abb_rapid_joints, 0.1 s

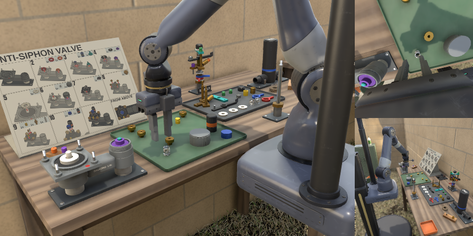R joints -44 29 103 0 48 43, 335 263 69, 0 0 -100, 0 -100 0, 31. Torso joints 502. Base. Camera -346 723 443, 74 -56 -37, -62 -79 -4
MoveAbsJ [-43.6,28.9,103.0,0.0,48.0,43.5], vmax, fine, tool0;
g_MoveTo 30.9;
Set_torso [501.6];
Set_base [0.0,0.0,0.0];

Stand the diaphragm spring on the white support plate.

MoveAbsJ [-42.4,29.3,105.0,-0.2,45.6,42.4], vmax, fine, tool0;
Set_base [-0.1,0.1,0.0];
